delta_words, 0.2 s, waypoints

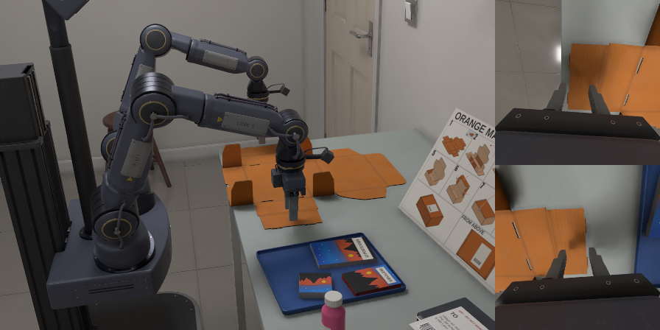R 67 695 1243, -1 100 9, 13 9 -99, 40. L 3 696 1724, 1 100 -9, 13 -9 -99, 40. Base. Camera 733, -2 42 91, 100 6 0

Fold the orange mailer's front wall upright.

R right 2 down 15 away 1 tipaway 0 L right 1 down 15 near 1 B500500500
